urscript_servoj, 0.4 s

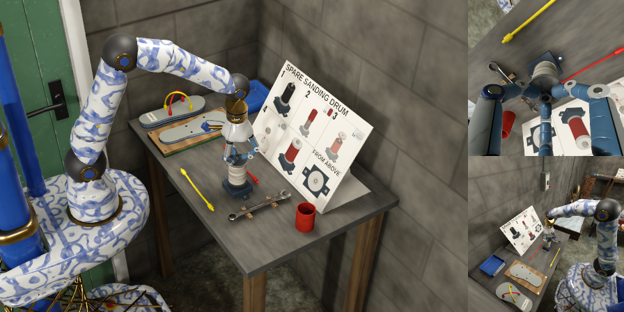R joints 10 18 -6 106 2 56 -42, 475 -113 122, 1 0 -100, 91 42 1, 19, tips 0 -17 132, 15 9 133, -16 9 133. Torso joints 492. Base. Camera -240 -1244 1248, 41 65 -64, 85 -53 0
servoj([0.1710, 0.3132, -0.1119, 1.8456, 0.0389, 0.9746, -0.7363])
rq_move(220)
set_thumb([0.000, -0.017, 0.132])
set_index([0.015, 0.009, 0.133])
set_middle([-0.016, 0.009, 0.133])
set_torso([0.492])
set_base([0.000, 0.000, 0.0000])

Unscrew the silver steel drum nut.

servoj([0.1299, 0.3144, -0.1589, 1.8465, 0.0515, 0.9759, -0.4556])
rq_move(231)
set_thumb([0.000, -0.016, 0.132])
set_index([0.010, 0.006, 0.133])
set_middle([-0.012, 0.007, 0.132])
